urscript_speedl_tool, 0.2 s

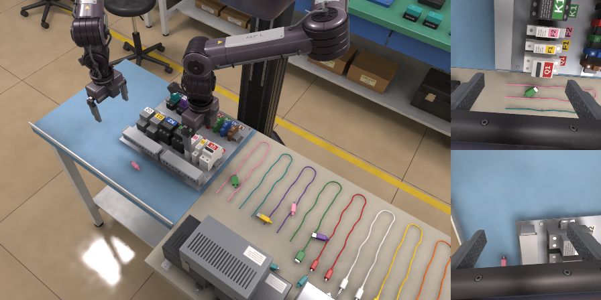R -335 882 832, 0 100 0, 57 0 82, 110. L -37 832 685, 0 100 0, 58 0 81, 110. Base. Camera 1813, 3 80 60, 100 -4 0

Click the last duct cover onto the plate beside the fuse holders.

halt
